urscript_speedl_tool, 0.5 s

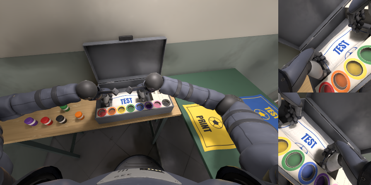R 15 510 350, 3 99 -16, -35 16 92, 22, tips 15 28 125, 21 65 125, 4 65 126, -12 65 121, -28 67 109. L -174 510 317, 3 99 -16, -3 -16 -99, 21, tips 15 -29 124, 21 -65 125, 4 -65 126, -12 -65 122, -28 -67 109. Base. Head 0 52. Camera 560, 0 79 62, 100 0 0

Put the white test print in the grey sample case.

speedl(in_tool([0.000, -0.003, -0.067, -0.11, -0.02, 0.00]), a=5) # right
rq_move(178) # right
set_thumb([0.000, -0.011, 0.000]) # right
set_index([0.000, 0.014, 0.000]) # right
set_middle([-0.001, 0.013, 0.000]) # right
set_ring([0.000, 0.015, -0.001]) # right
set_little([0.000, 0.014, 0.000]) # right
speedl(in_tool([0.001, 0.002, -0.066, 0.12, -0.03, 0.00]), a=5) # left
rq_move(177) # left
set_thumb([0.000, 0.016, 0.000]) # left
set_index([0.000, -0.014, 0.000]) # left
set_middle([0.000, -0.014, -0.002]) # left
set_ring([0.000, -0.017, 0.000]) # left
set_little([0.000, -0.017, 0.000]) # left
set_base([0.000, 0.000, 0.000])
set_head([0.00, 0.00])
